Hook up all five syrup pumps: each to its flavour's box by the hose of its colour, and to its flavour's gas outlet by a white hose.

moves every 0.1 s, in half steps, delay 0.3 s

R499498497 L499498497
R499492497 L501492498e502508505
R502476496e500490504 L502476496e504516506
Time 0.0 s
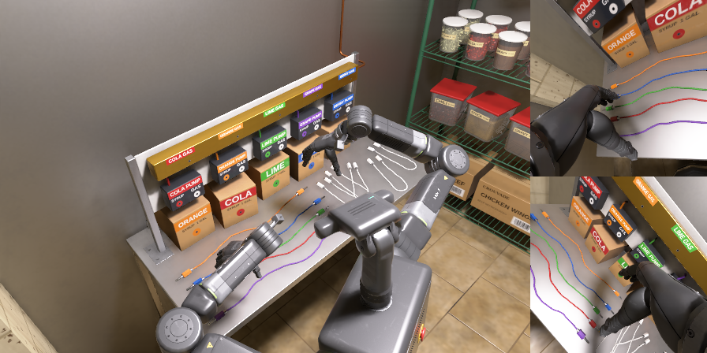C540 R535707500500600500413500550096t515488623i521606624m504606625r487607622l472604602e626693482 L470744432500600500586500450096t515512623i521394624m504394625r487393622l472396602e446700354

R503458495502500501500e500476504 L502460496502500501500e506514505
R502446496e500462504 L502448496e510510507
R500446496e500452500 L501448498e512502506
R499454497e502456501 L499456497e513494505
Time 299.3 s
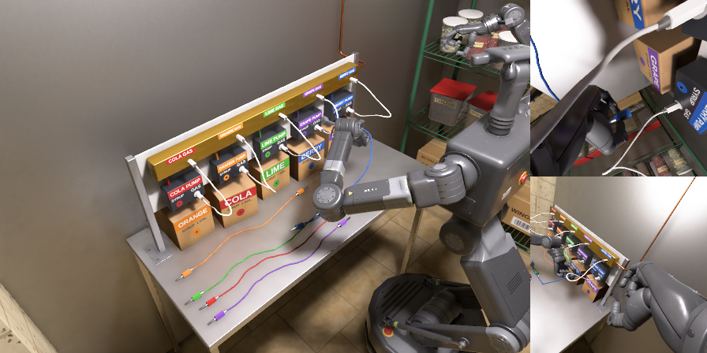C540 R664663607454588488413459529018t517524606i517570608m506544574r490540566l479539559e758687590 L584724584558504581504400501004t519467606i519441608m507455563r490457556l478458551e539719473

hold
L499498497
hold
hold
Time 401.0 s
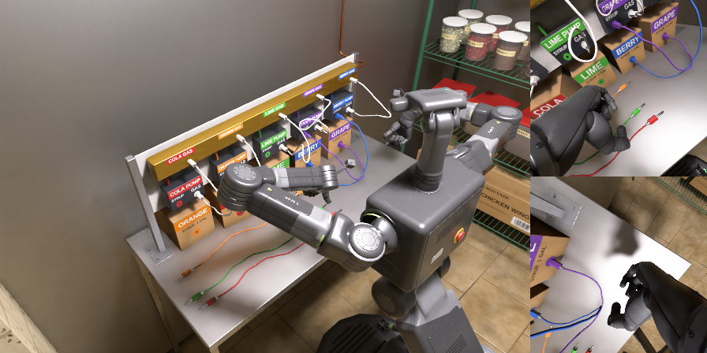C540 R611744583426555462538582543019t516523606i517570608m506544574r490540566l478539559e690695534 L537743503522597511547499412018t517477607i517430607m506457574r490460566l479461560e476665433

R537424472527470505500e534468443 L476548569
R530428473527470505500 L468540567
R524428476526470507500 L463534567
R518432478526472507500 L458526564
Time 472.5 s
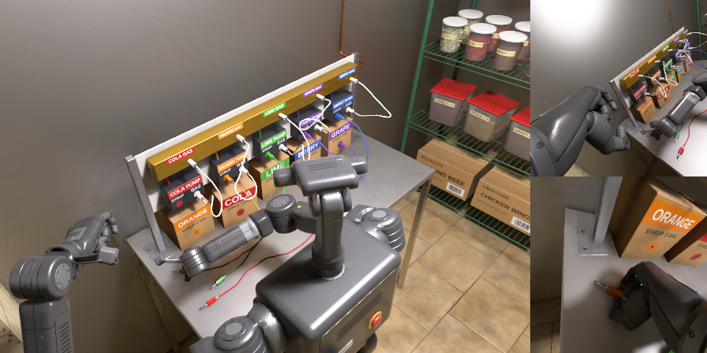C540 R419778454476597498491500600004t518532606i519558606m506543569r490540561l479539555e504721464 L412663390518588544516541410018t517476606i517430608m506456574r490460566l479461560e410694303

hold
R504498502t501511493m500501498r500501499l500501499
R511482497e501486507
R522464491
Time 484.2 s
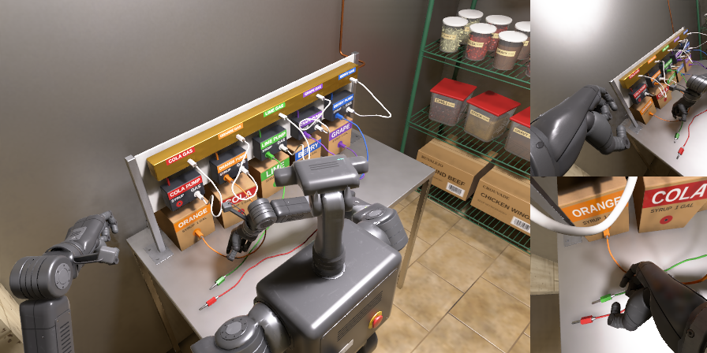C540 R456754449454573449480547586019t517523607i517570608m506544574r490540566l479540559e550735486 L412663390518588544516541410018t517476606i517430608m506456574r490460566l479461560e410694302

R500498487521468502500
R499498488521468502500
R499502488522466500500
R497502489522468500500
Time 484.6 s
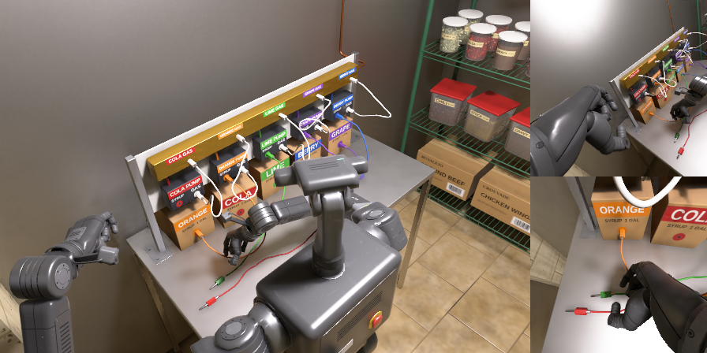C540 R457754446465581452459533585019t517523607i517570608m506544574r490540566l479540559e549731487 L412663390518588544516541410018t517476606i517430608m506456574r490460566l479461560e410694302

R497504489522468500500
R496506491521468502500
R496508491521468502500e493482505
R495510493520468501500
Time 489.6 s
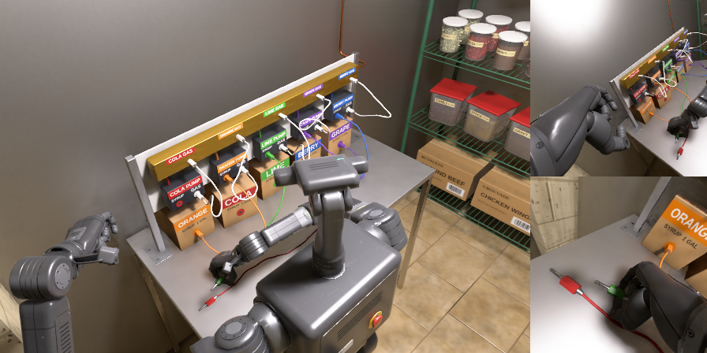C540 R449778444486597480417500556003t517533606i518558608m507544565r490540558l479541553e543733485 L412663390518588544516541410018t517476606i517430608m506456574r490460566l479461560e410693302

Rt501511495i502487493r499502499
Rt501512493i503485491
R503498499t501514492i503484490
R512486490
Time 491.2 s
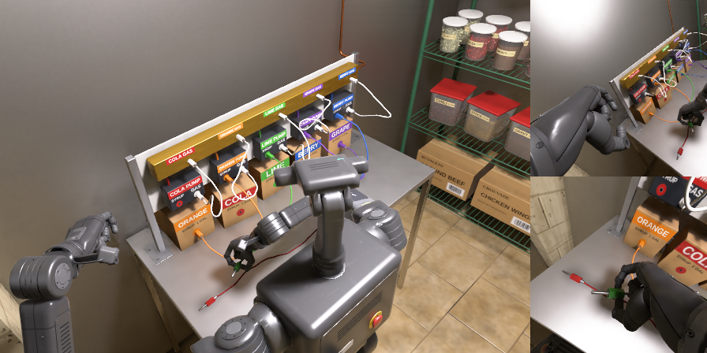C540 R467754440485595472428509569002t514534605i523557608m507545562r489543556l478542550e548726490 L412663390518588544516541410018t517476606i517430608m506456574r490460566l479461560e410693302

R544462525479532493500t504512494e528482512
R543468526480532492500e530472516
R542470528481532493500e537458519
R541474530480532494500t504508496i501488493e543466513
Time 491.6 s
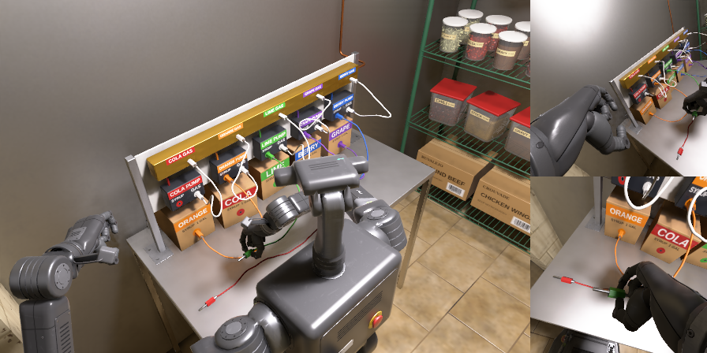C540 R477745444482591463446522581002t514535605i520558608m507545562r489543556l478542550e553723492 L412663390518588544516541410018t517476606i517430608m506456574r490460566l479461560e410693302

R541476530479532493500t504506497i501490494e545478509
R541480530480530492500t503504498i500491495e547478509
R540484532481530493500e554466508
R539486534480532494500e561470504
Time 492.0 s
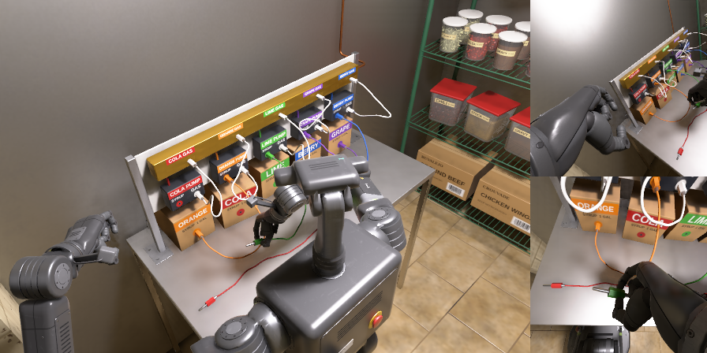C540 R485739450476586455468536587002t514534606i520558609m507545562r489543556l478542550e561717495 L412663390518588544516541410018t517476606i517430608m506456574r490460566l479461560e410693302

R541488534479534496500e566482498
R543492535479532501500
R542496537480532503500
R542500540480532503500
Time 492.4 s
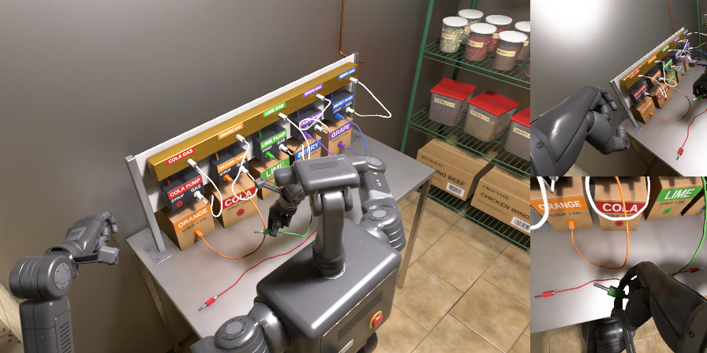C540 R493735456469580450490550586003t516534606i518559609m507545562r489543556l478542550e572711496 L412663390518588544516541410018t517476606i517430608m506456574r490460566l479461560e410693302

R542502542482532504500
R541506543482534504500
R540508545482534504500
R539512547480534503500
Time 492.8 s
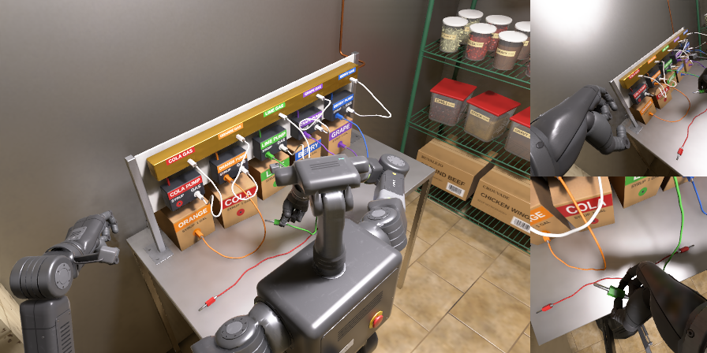C540 R500735462457573447506561579004t516533606i518558609m507545562r489543556l478542550e589709493 L412663390518588544516541410018t517476606i517430608m506456574r490460566l479461560e410693302

R540518550480534503500
R541524552482532504500
R538528558482532504500t500505497i502490494
R535534563482534504500
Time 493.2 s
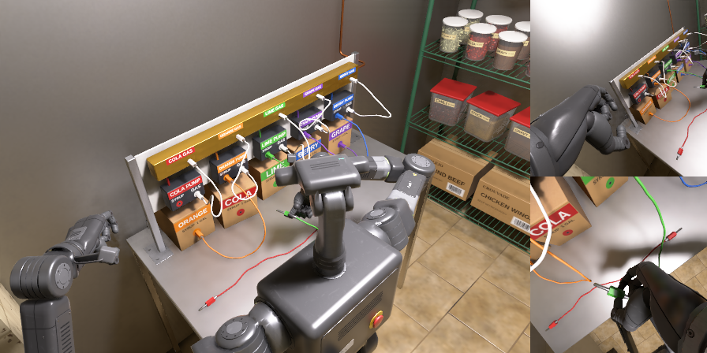C540 R508737473440564451524572565004t516533606i518558609m507545562r489543556l478542550e606705487 L412663390518588544516541410018t517476606i517430608m506456574r490460566l479461560e410693302

R534540569482532504500
R531550579485528503500
R525556587488522501500
R514556586493512501500
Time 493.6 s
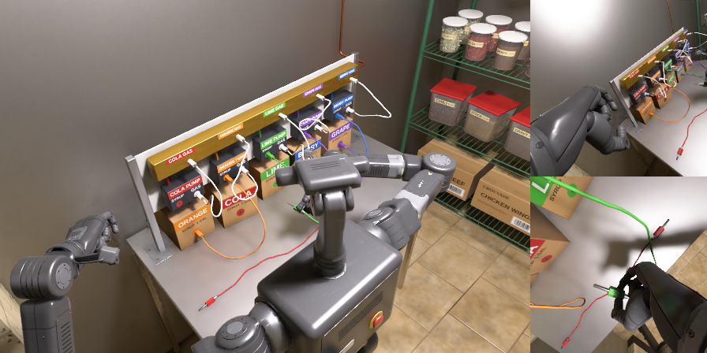C540 R516743485427555459535581547003t515534606i519558609m507545562r489543556l478542550e618699479 L412663390518588544516541410018t517476606i517430608m506456574r490460566l479461560e410693302

R503554585
R494550582
R487544577t501507497i502488493
R479536572t501508496i502487492
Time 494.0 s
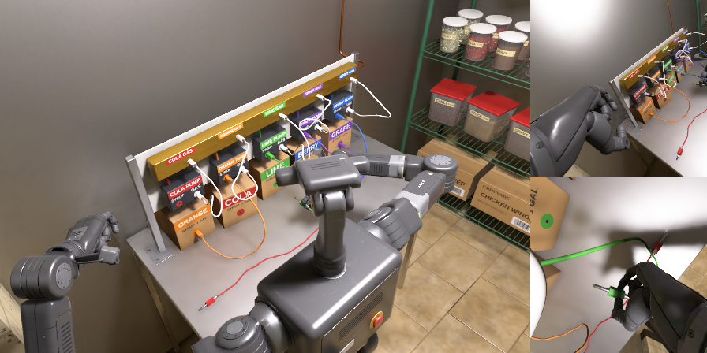C540 R520754503422551465539585536003t515534606i519558609m507545562r489543556l478542550e619699478 L413663390518588544516541410018t517476606i517430608m506456574r490460566l479461560e410693302

R471530570t501510495i501486491
R467522564t502511494i501485491
R466514557t502507496i498491494
R469506547t503505498i498492496
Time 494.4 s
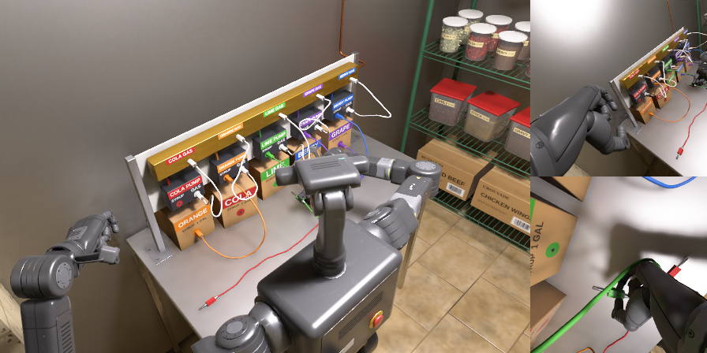C540 R518762518422551464539585536003t515534606i521558608m507545562r489543556l478542550e611708483 L412663390518588544516541410018t517476606i517430608m506456574r490460566l479461560e410693302

R473502535t503504498i502491495
R484500519t504506497i502491496
R495500506i502490495
hold
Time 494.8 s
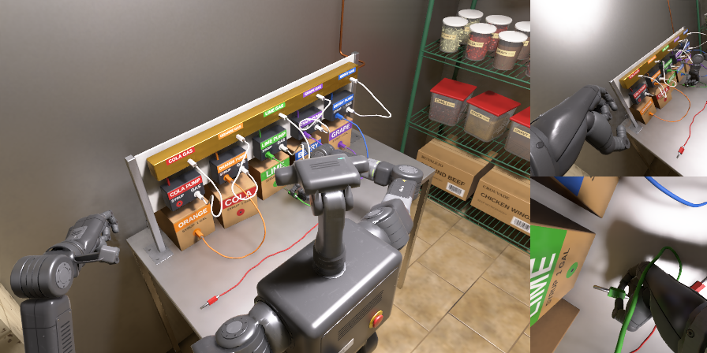C540 R510766531422551464539585536003t514534606i518558609m507545562r489543556l478542550e600715487 L412663390518588543516541410018t517476606i517430608m506456574r490460566l479461560e410693302

hold
hold
hold
hold
R498498499
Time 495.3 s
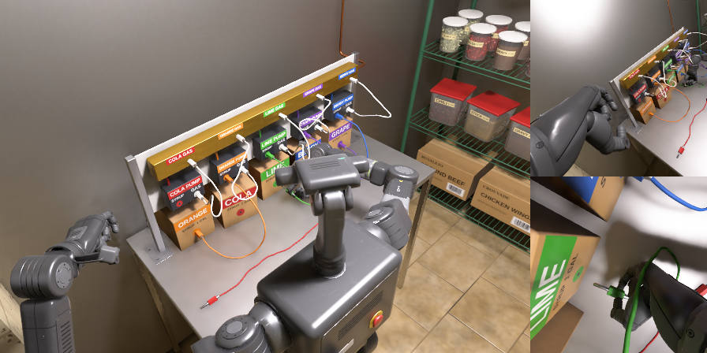C540 R509766532422551465539585536004t516533606i519559609m507545562r489543556l478542550e597716488 L412663390518588544516541410018t517476606i517430608m506456574r490460566l479461560e410693302

hold
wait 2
R492500507497504496500
R485500517495506493500
R481500519493506492500
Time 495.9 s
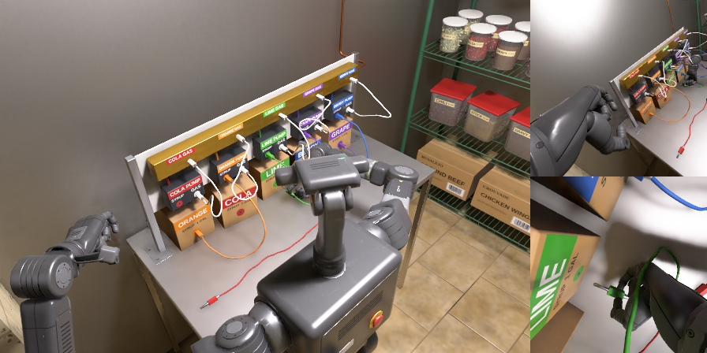C540 R509766532422551465539585536004t516533606i519559609m507545562r489543556l478542550e597716488 L412663390518588543516541410018t517476606i517430608m506456574r490460566l479461560e410693302

R482500518493506492500
R486500513494504495500
R490498511
R494498508
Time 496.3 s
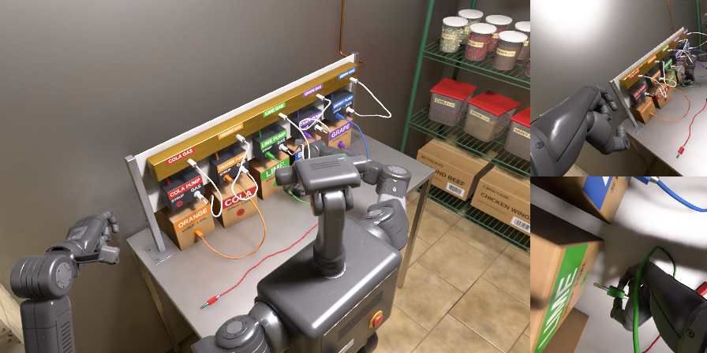C540 R506766535423553466544584531004t516533606i519559609m507545562r489543556l478542550e592717490 L412663390518588543516541410018t517476606i517430608m506456574r490460566l479461560e410693302

R494498508
R494498508
R494498508
R496498507
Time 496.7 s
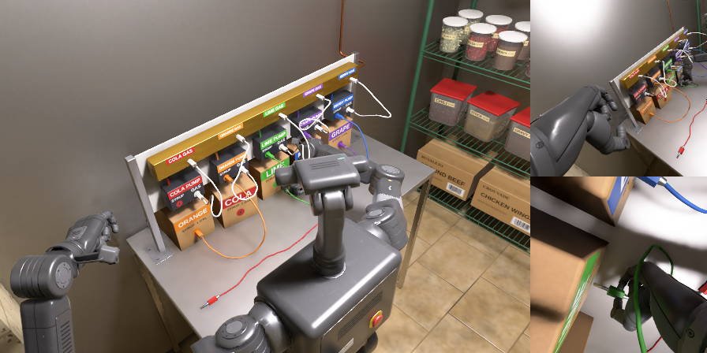C540 R504767537423554466546584529004t516533606i519559609m507545562r489543556l478542550e587718492 L412663390518588543516541410018t517476606i517430608m506456574r490460566l479461560e410693302

R495500506
hold
hold
hold
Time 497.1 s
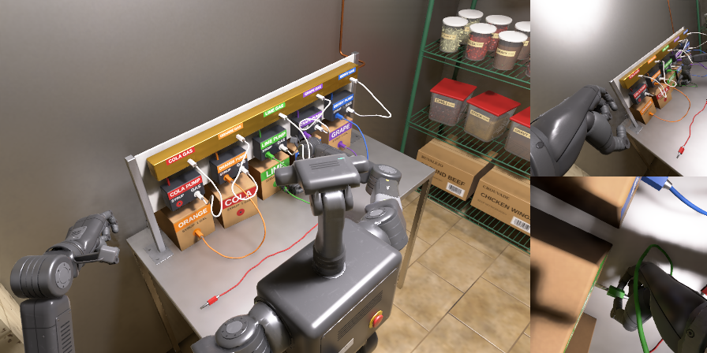C540 R502767539423554466546584529004t517533606i519559609m507545562r489543556l478542550e584718492 L412663390518588543516541410018t517476606i517430608m506456574r490460566l479461560e410693302

R496496503t502510495i501487493m500500501l500500501
R492494507502500501500t502513493i502485491
R488494510
R487496511i503485491l501500500
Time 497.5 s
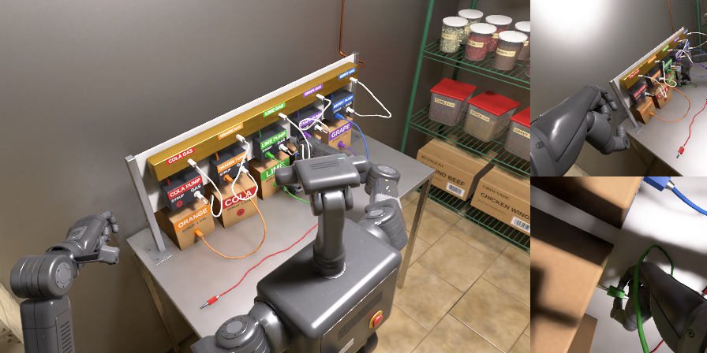C540 R502767539423554466546584529004t517533606i519558609m507545562r489543556l478542550e584718492 L412663390518588543516541410018t517476606i517430608m506456574r490460566l479461560e410693302

R486494513502502501500t504516492i504482489
R486494515t504518490i504480487
R485494517t505520488i505477484
R485494517t505523486i506476482m500500499
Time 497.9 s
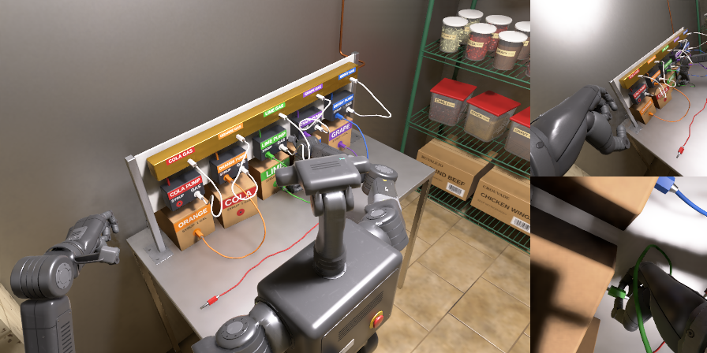C540 R500766541423554466546584529003t516534606i519559609m507545563r489543556l478542551e581718493 L413663390518588544516541410018t517476606i517430608m506456574r490460566l479461560e410693302

R482492518t506524484i507474479
R478490520t507525484i507473479
Rt507525484
Rt507524485i507472478
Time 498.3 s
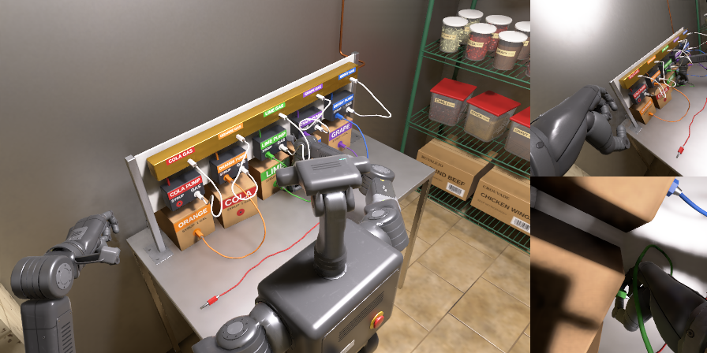C540 R499766542423554467546584529002t514535605i518559609m507545563r489543556l478542551e579718493 L413663390518588544516541410018t517476606i517430608m506456574r490460566l479461560e410693302

hold
R486492513
hold
hold
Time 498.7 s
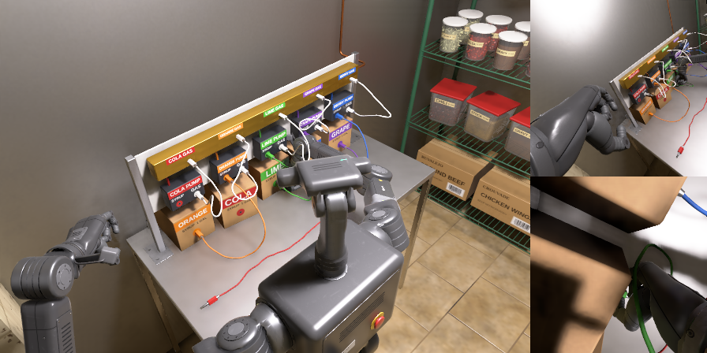C540 R498766543423554467547584529001t514537604i518560609m507545562r489543556l478542551e577718494 L413663390518588544516541410018t517476606i517430608m506456574r490460566l479461560e410693302

R488492510
R486492513
R483492516
R483492516
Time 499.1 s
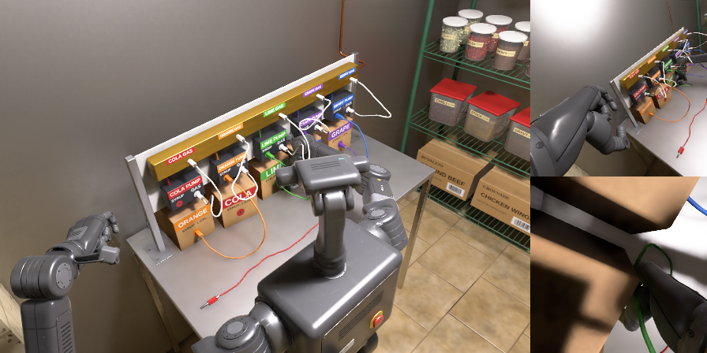C540 R497766544423554467546584529001t514537604i518560609m507545562r489543556l478542551e576718494 L413663390518588544516541410018t517476606i517430608m506456574r490460566l479461560e410693302

hold
hold
R486492515503498504500
hold
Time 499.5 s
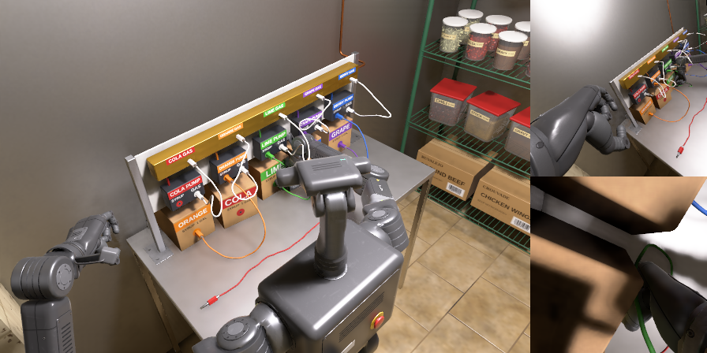C540 R497766545423554467547584529001t514537604i518560609m507545562r489543556l478542551e574718494 L413663389518588544516541410018t517476606i517430608m506456574r490460566l479461560e410693302

hold
R492492507
R499494502
R503496499
R505496496
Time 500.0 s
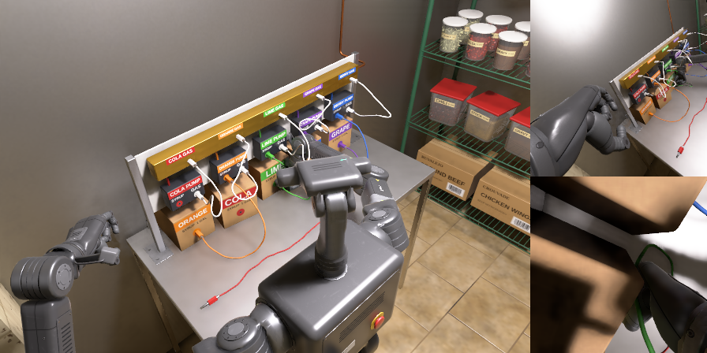C540 R497766545423554467546584529001t513537604i518560609m507545562r489543556l478542551e574718494 L413663389518588544516541410018t517476606i517430608m506456574r490460566l479461560e410693302

hold
hold
hold
R504496497
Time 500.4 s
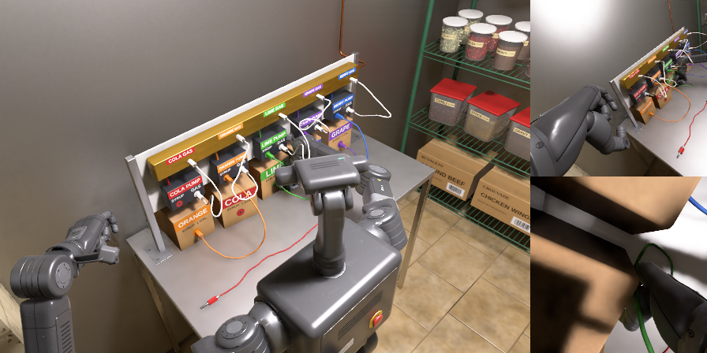C540 R497766544422554467546584530001t515536604i518560609m507545562r489543556l478542551e577718494 L412663390518588544516541410018t517476606i517430608m506456574r490460566l479461560e410693302

hold
hold
hold
hold
R503498499t505521488i506474481m500500501r500500501l500500501
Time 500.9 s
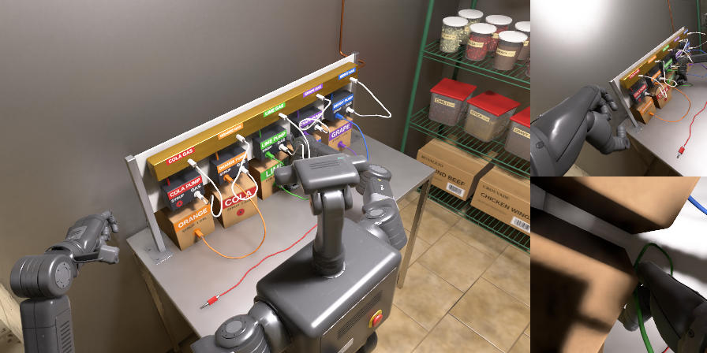C540 R497766544422554467545584530001t515536604i518560609m507545562r489543556l478542551e577718494 L412663390518588543516541410018t517476606i517430608m506456574r490460566l479461560e410693302

R500498500t504510496i503487491m500499505r500499502
Rt502495502i500504497m500497508r500499505l501498504
Rt501489502i498510499m500499507r500498505l501497507
R504496500t500488501i495511498m500500506l501498506
R512494499t500491501i497508500m500501505r500500502
R523490498t500497500i499502500r500500502l501500502
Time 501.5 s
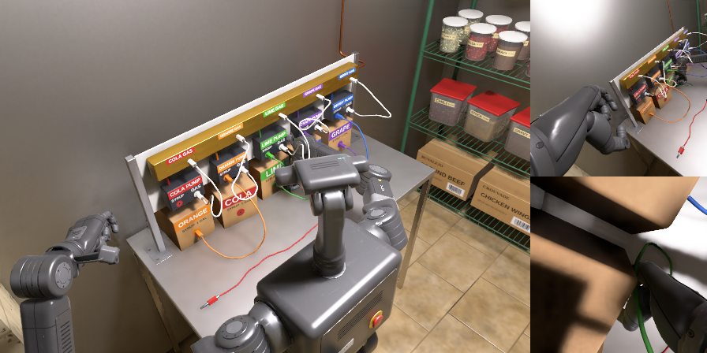C540 R497766544423554467545584530002t517535605i521561609m507544567r490542558l478541553e577718494 L412663390518588544516541410018t517476606i517430608m506456574r490460566l479461560e410693302

R531486496
R537484490r500500502l500500501
R540484484r500500502e547486492
R535488475e550486490
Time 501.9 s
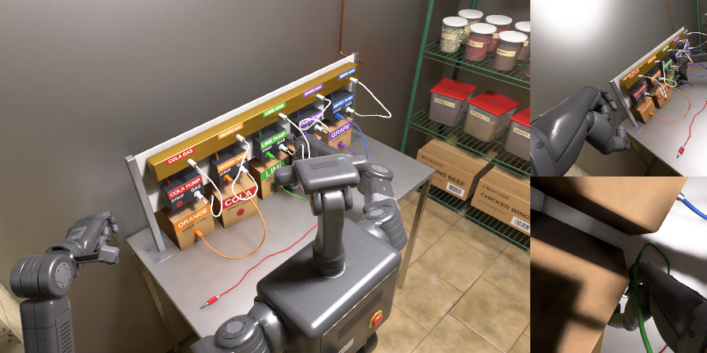C540 R499765544422554467545584530019t517523606i517571607m507544574r490541563l479539559e579718493 L412663390518588543516541410018t517476606i517430608m506456574r490460566l479461560e410693302

R533492467r500499501
R530494464
R530492464
R534490457
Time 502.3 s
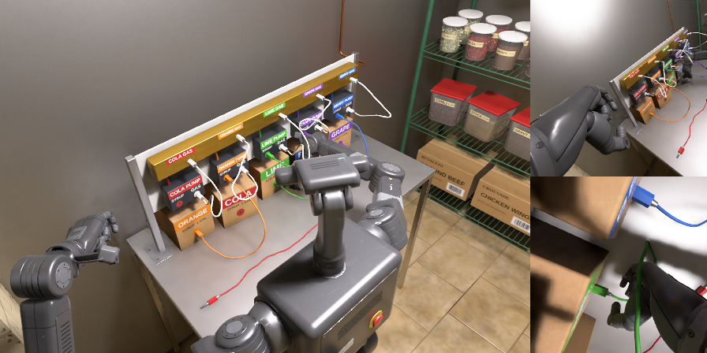C540 R507762541422554467545584530019t517524606i517570607m507544575r490541565l478539560e588716492 L412663390518588543516541410018t517476606i517430608m506456574r490460566l479461560e410693302

R537486449
R539482446
R536480444
R534480443
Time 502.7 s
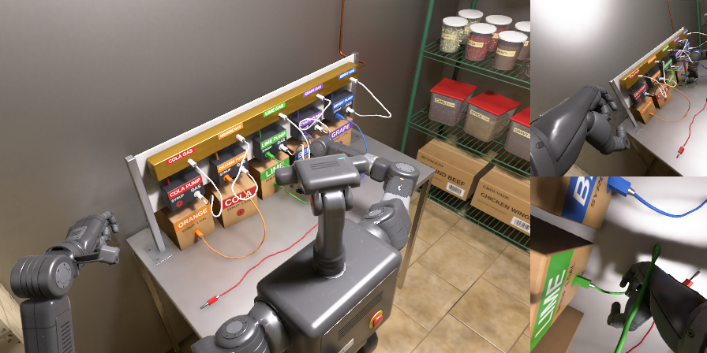C540 R512762534422554467545584530019t517524606i517570607m507544575r490540566l478539560e599713489 L412663390518588543516541410018t517476606i517430608m506456574r490460566l479461560e410693302

R529478443
R527474439
R524470436500498500500
R522466430503494499500
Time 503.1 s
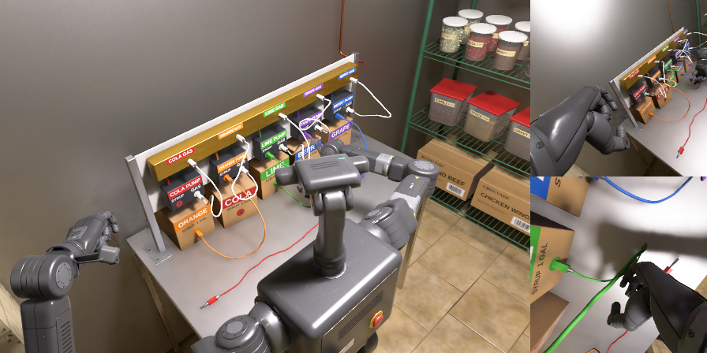C540 R521758521422554467545584530019t517524606i517570607m507544575r490540566l478539560e611707483 L412663390518588544516541410018t517476606i517430608m506456574r490460566l479461560e410693302

R515462427504490497500
R506456422506486496500
R498450416510482494500
R489448413513476493500
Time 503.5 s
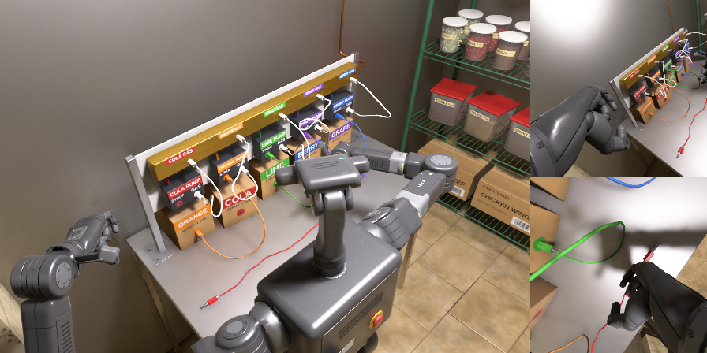C540 R526752509423554467545584531019t517524606i517570607m507544575r490540566l478539560e621697477 L412663390518588543516541410018t517476606i517430608m506456574r490460566l479461560e410693302

R476446411514470491500
R463448411516468490500
R453452417516466490500
R448460426516466490500e406558569
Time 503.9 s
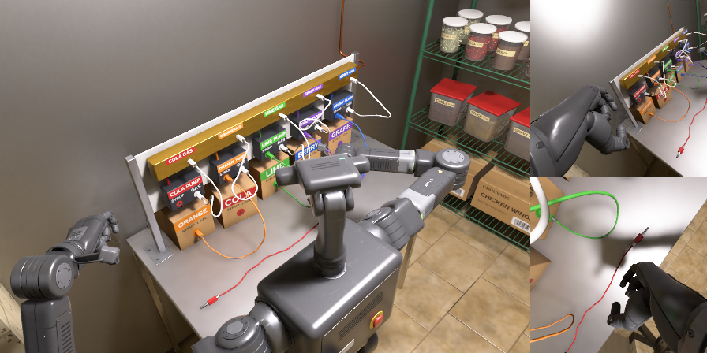C540 R527742490430560462544579543019t517524606i517570607m507544575r490540566l478539560e624691473 L413663390518588544516541410018t517476606i517430608m506456574r490460566l479461560e410693302

R443468432518466491500
R439474435518466491500
R435480438518466491500e355512558
R434486441518466491500e360476545
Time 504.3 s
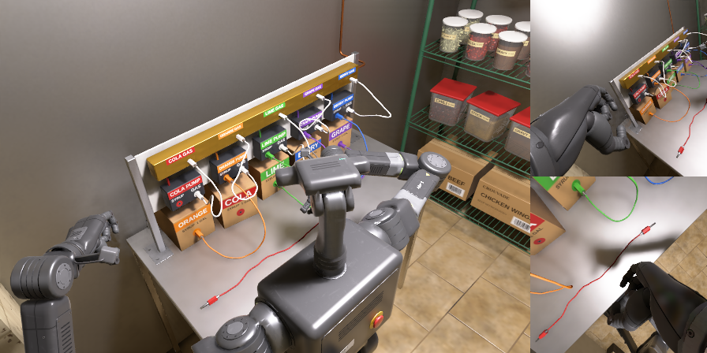C540 R520733473442568455538571560019t517524606i517570607m507544575r490540566l478539560e612701484 L413663390518588544516541410018t517476606i517430608m506456574r490460566l479461560e410693302

R432492445518466491500e368458533
R433498447519466494500e377452520
R434502450519466498500e390450509
R434506453519468503500e403446500
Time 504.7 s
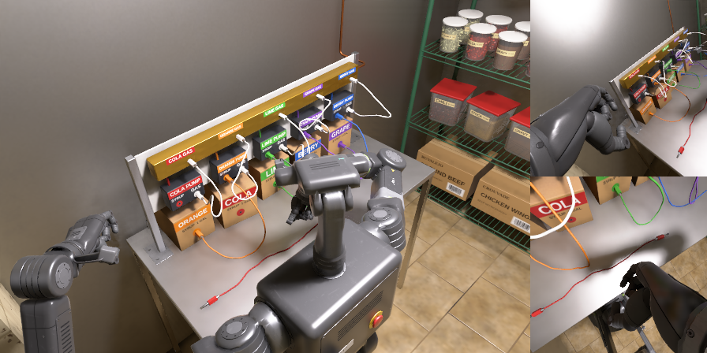C540 R506729458461579454523557578019t517524606i517570607m507544575r490540566l478539560e582704496 L412663390518588543516541410018t517476606i517430608m506456574r490460566l479461560e410693302

R436512454520468506500e410444492
R437518456521468507500e414452487
R436524458521468507500
R435528460520468508500
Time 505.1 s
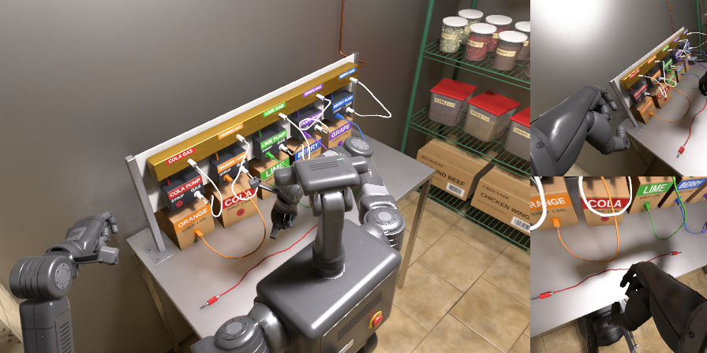C540 R492729447474587458504545589019t517524606i517570607m507544575r490540566l478539560e558694499 L412663390518588543516541410018t517476606i517430608m506456574r490460566l479461560e410694302

R436532463520468508500
R434540462520466508500
R434544462520468508500
R438550463520470508500e430514462
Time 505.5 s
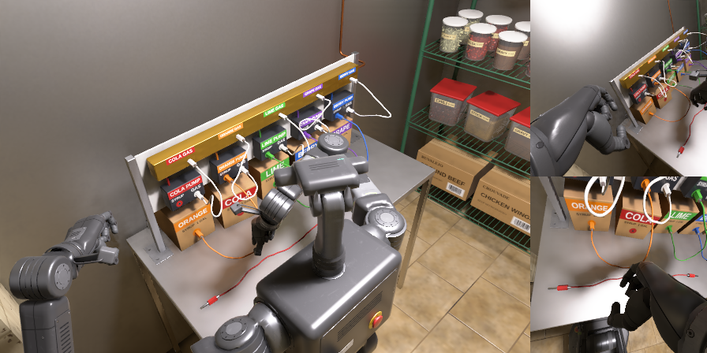C540 R479735439479592466481530593019t517524606i517570607m507544575r490540566l478539560e539688495 L412663390518588544516541410018t517476606i517430608m506456574r490460566l479461560e410694302

R438556463520470508500e437514465
R440562467519470507500e446532465
R445564472517472506500e453544465
R454566476513480505500
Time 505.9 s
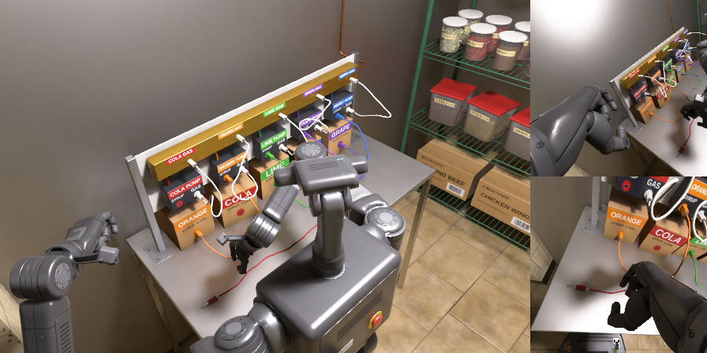C540 R466743432481595474461517590019t517524606i517570607m507544575r490540566l478539560e524691488 L412663390518588543516541410018t517476606i517430608m506456574r490460566l479461560e410694302

R461564480509488505500
R473554486504494502500
R486542493
R496524498
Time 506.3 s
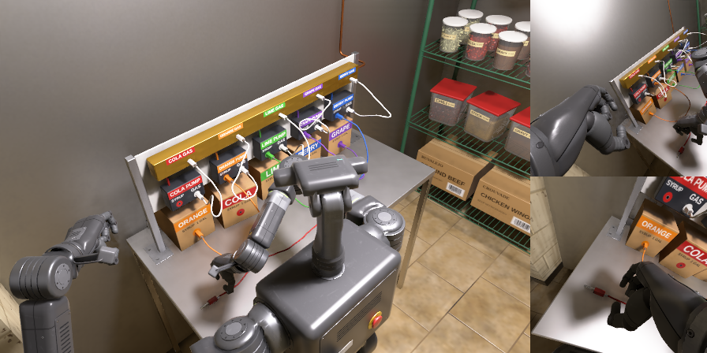C540 R453758425482597484441502581019t517524606i517570607m507544575r490540566l478539560e514698481 L412663390518588544516541410018t517476606i517430608m506456574r490460566l479461560e410694303

hold
hold
hold
hold
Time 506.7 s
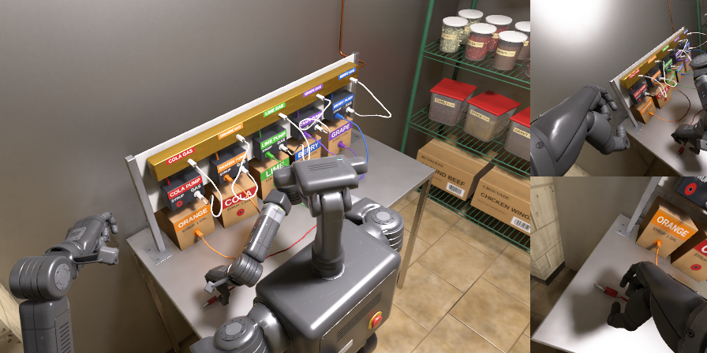C540 R448767422482597486439500579019t517524606i517570607m507544575r490540566l478539560e511704477 L412663390518588544516541410018t517476606i517430608m506456574r490460566l479461560e410694303

hold
hold
hold
R504498502
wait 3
R495510511
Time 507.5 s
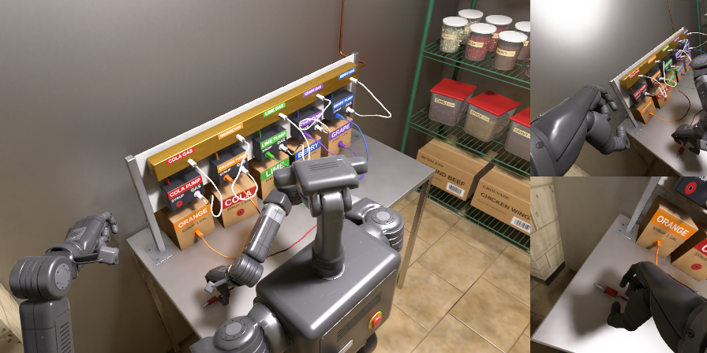C540 R448767423482597485439500579019t517524606i517570607m507544575r490540566l478539560e511704477 L412663390518588544516541410018t517476606i517430608m506456574r490460566l479461560e410694303

R488524519499502502500e501506498
R488538519
R490544511501502503500
R495540504
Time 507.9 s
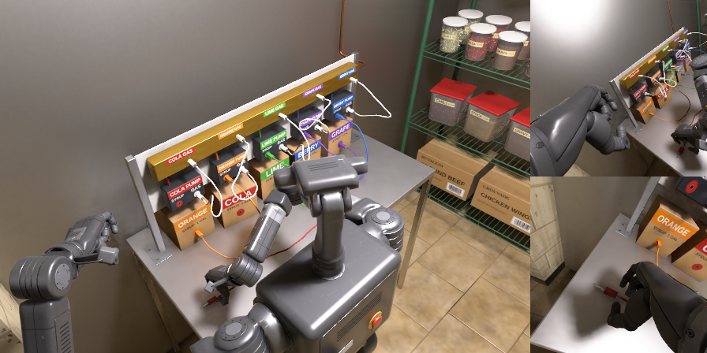C540 R448769424482597485439500579019t517524606i517570607m507544575r490540566l478539560e511705478 L412663390518588544516541410018t517476606i517430608m506456574r490460566l479461560e410694303

R497528501
R500516500
hold
Rt500500501
